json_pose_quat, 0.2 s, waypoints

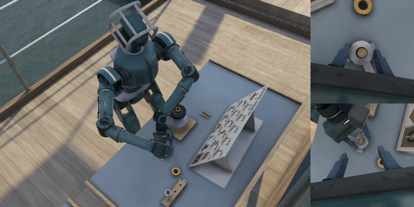R 518 -238 158, -30 40 -87, 81 59 -1, 70. L 480 -198 45, 44 -23 -87, -46 -89 0, 54. Base. Camera 1083 -711 1458, -50 39 -78, 67 74 -7
{"right": {"position": [0.518, -0.238, 0.158], "rotation": [0.232, -0.438, -0.861, -0.114], "gripper": 0.070}, "left": {"position": [0.480, -0.198, 0.045], "rotation": [0.063, 0.938, -0.231, 0.250], "gripper": 0.054}, "base": [0.000, 0.000, 0.000]}

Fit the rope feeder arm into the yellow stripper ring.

{"right": {"rotation": [0.232, -0.439, -0.861, -0.113]}, "left": {"position": [0.479, -0.197, 0.059], "rotation": [0.063, 0.938, -0.230, 0.251], "gripper": 0.046}}
